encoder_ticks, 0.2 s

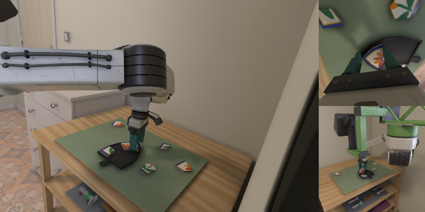R joints 56 99 -115 90 -80 65 106, 812 -110 851, 0 0 -100, -97 -24 0, 62. Torso joints 362. Base. Camera 263 -511 1270, 82 47 -33, 54 -83 14
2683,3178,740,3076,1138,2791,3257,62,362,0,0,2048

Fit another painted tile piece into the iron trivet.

2681,3172,736,3072,1134,2787,3257,57,362,0,0,2048
